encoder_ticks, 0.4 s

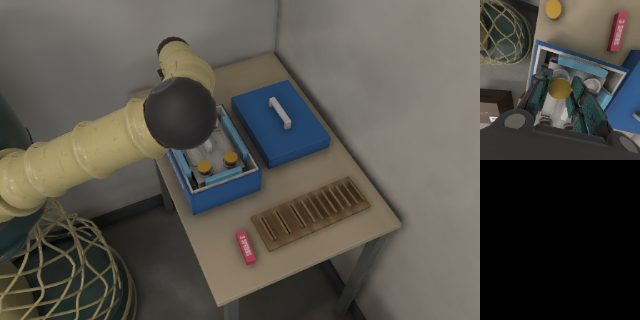R joints 127 30 51 121 -69 -61 -10, 603 -62 168, 0 0 -100, 99 -11 0, 36. Torso joints 595. Base. Camera 278 -939 1161, 31 52 -79, 86 -51 0
3495,2391,2629,3424,1263,1360,1939,36,595,0,0,2048

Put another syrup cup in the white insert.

3487,2389,2618,3426,1249,1373,1944,26,595,0,0,2048
